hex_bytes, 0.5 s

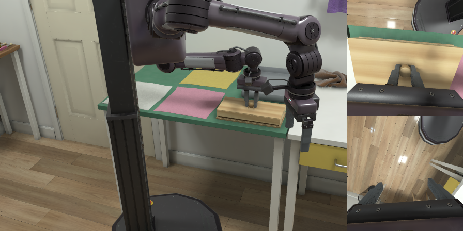R 288 597 920, 0 100 0, -7 0 100, 110. L 267 801 1489, 0 100 1, -91 0 40, 25. Base. Camera 862, -3 49 87, 100 7 0

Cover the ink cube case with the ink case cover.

8008008008008008000007F9803849800800800FD6800800800
